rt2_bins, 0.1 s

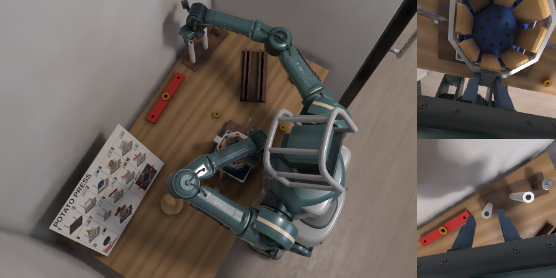R 661 -329 195, 25 -6 -97, -32 -95 -2, 42. L 206 -16 134, 1 0 -100, -2 -100 0, 25. Base. Camera 97 436 1607, 19 -28 -94, -87 -50 -3

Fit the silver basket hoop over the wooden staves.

0 128 128 128 128 128 128 158 128 128 128 128 128 128 253 128 128 128
